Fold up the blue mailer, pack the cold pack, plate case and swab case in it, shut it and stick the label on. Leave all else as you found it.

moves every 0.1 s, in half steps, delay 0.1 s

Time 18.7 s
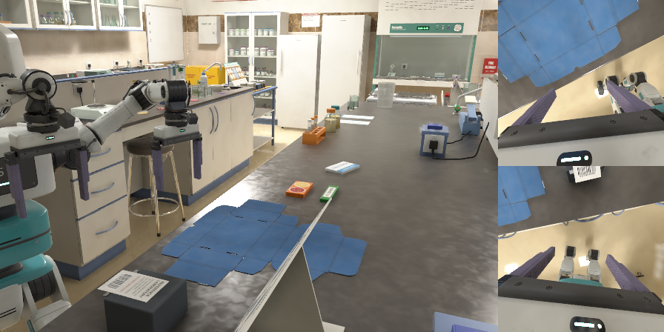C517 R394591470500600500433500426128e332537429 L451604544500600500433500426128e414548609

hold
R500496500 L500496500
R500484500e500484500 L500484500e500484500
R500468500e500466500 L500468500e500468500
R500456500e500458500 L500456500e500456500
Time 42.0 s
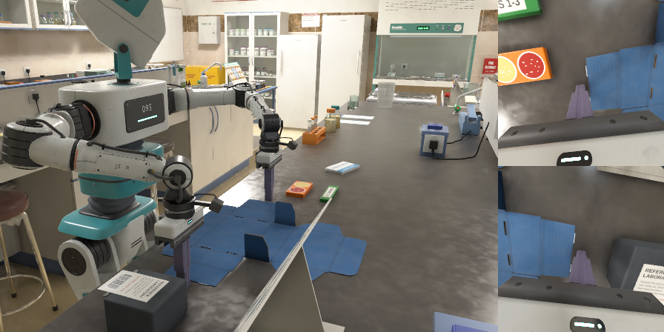C517 R465635460500600500461500408000e391552455 L519636592500600499462499407000e498555663

hold
R507502513 L495502488
R513502523 L492502477
R510502519 L492502480
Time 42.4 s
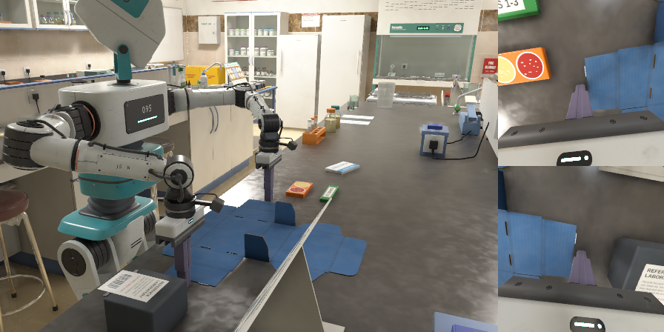C517 R465635462500600500461500408000e392552455 L518636591500600500462500407000e498555663

R505498507 L498498490
R503480506 L497480494
R504460509 L496460491
R509448518 L491448482
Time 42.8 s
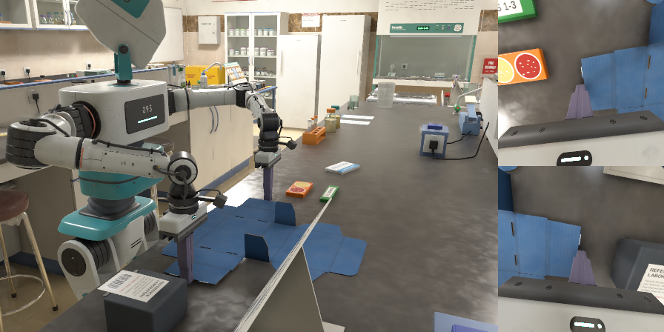C517 R466634463499600500461499408000e393552455 L518634590500600501462500407000e498554661

R511448526 L489448474
R516454538 L486452463
R516466538e515482506 L484464462
R504496509e502494501 L496494491
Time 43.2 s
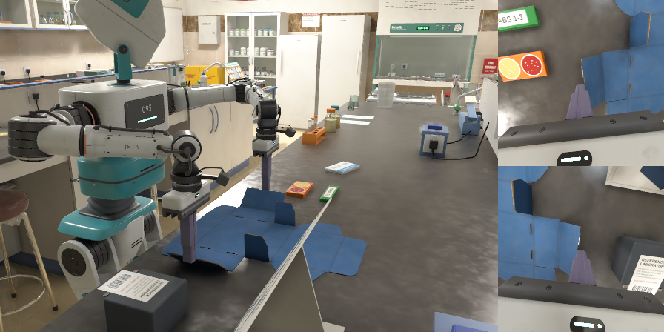C517 R468622468499600499461499408000e394548456 L516622585500600501462501407000e498550658

R491528475e482508495 L510526523
R484542458 L517542541
R485542460 L517544541
R491546482 L509546518e498514512
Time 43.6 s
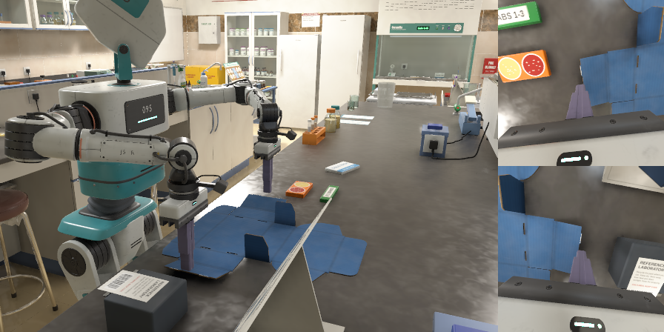C517 R466627463500600500461500408000e393549455 L518628590500600500462500407000e498552661

R503542508 L496542491
R509498518 L493496478
R509446521 L492446480
R512420529 L487420473
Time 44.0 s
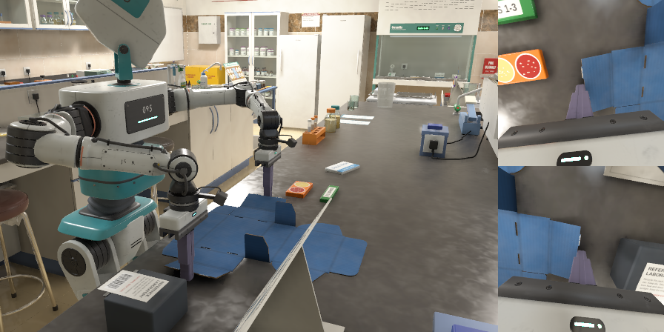C517 R467630464500600500461500408000e393551455 L518631588500600500462500407000e498554661

R515420540 L483420464
R520428549e526466511 L480426451
R525434556e531464514 L476434442
R525446563e536468517 L473446436
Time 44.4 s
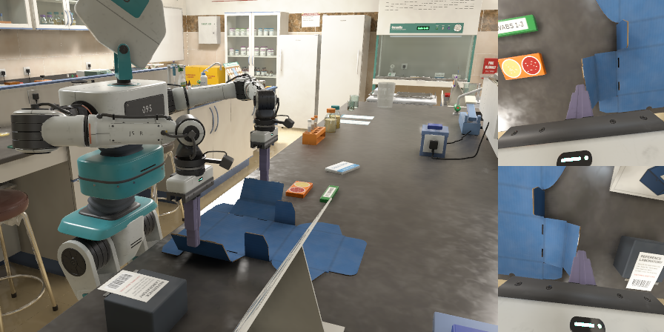C517 R470615472500600500461500408000e396545457 L514615581500600500462500407000e499547655

R526458566 L473460436
R527474564 L473474436e497480442
R523490555 L477488445e496484452
R505510507 L497510492
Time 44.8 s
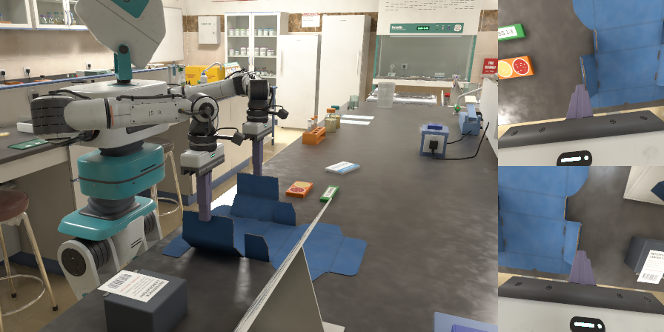C517 R476605487500600500461499408000e405539461 L508605566500600500462500407000e499541642

R484526458 L518528543
R473534431 L530536568
R468536429 L530536572
R460542429 L523540576
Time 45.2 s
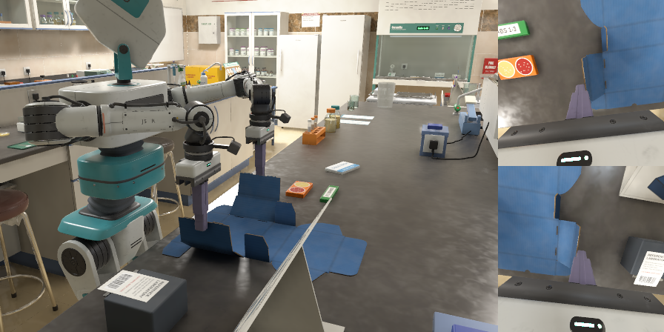C517 R472611479500600500461500408000e401542459 L511611574500600499462499407000e499543647

R451548434 L513546579
R436546459e431520484 L483546575e487516572
R422540488e423516487 L453540563e482510568
R415530516e421518492 L429532549e484510555
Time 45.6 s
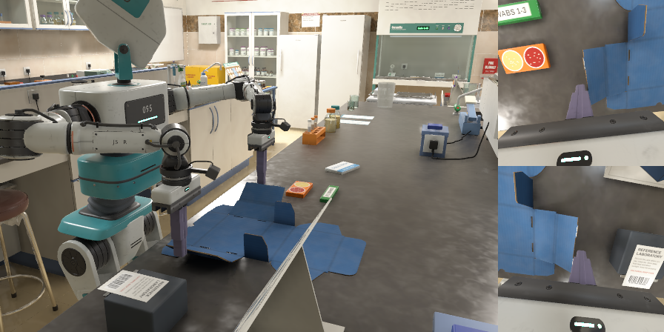C517 R460621468500600500462500408000e388547455 L511621591500600499462499407000e497548663

R418526536 L417528533e489512535
R439526556 L418526504e499506506
R467526571 L427526475
R502530573 L449528446
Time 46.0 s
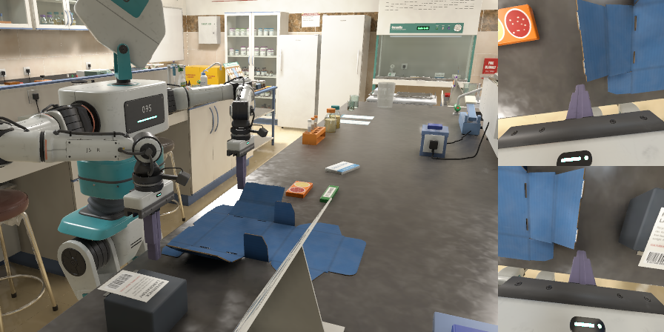C517 R445626477501600500461500408000e374551454 L493627595500600499462499407000e495550671

R526532566 L469532434
R525536543 L487536452
R510534519 L495536479
R502520505 L498522495
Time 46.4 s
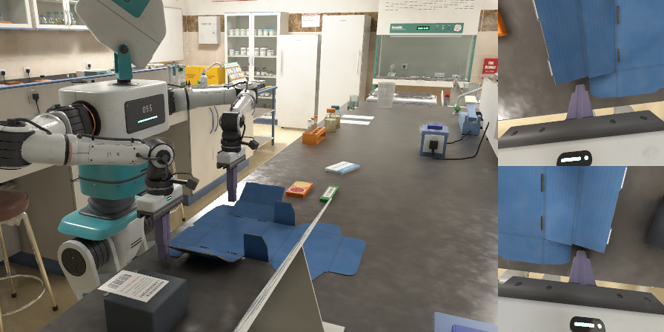C517 R449634489499600500461500408000e383551454 L487634584500600500462500407000e499553658

R500508500
hold
hold
R504502514 L492502489
R507502526 L486502479
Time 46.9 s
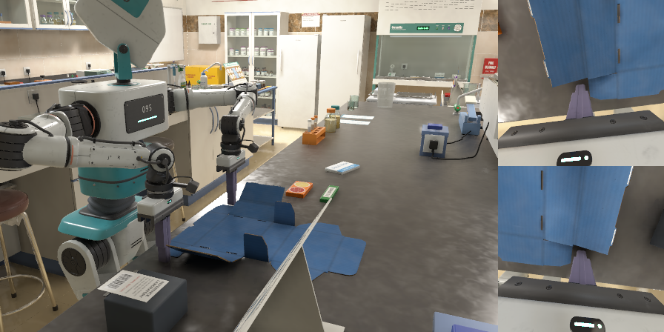C517 R448635489500600500461500408000e384552454 L487636584500600500462500407000e499555657

R505502521 L489502483
R503498508 L495498493
R501482507 L497482494
R503462511 L494460490
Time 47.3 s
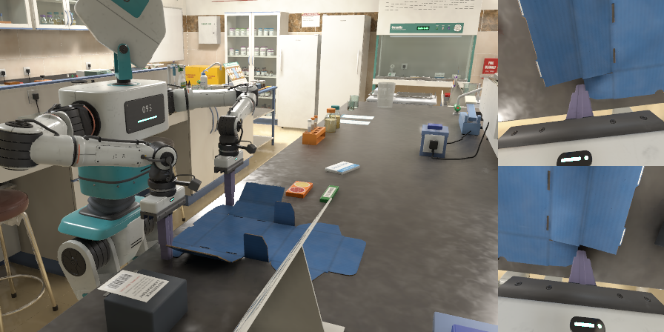C517 R449635492500600499461499408000e387552454 L486636581500600500462500407000e500555654

R509450518e505476503 L491448482e499468488
R508456520 L491458479
R497506496 L503506504
R486556470 L515554528
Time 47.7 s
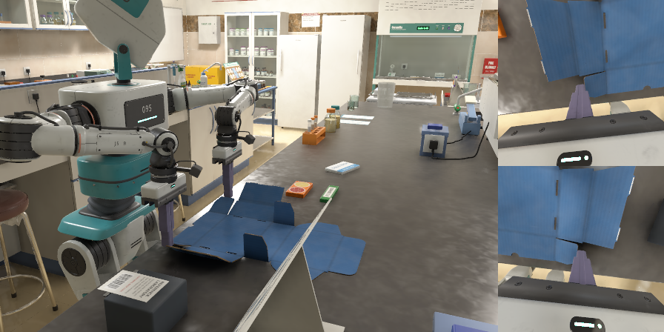C517 R450626494500600499461499408000e388548455 L484627579500600501462501407000e499550652

R492554480 L509552518
R503518506 L497518494
R507480517502500496500 L493480483496500500500
R509454518506500497500 L492456480492500503500
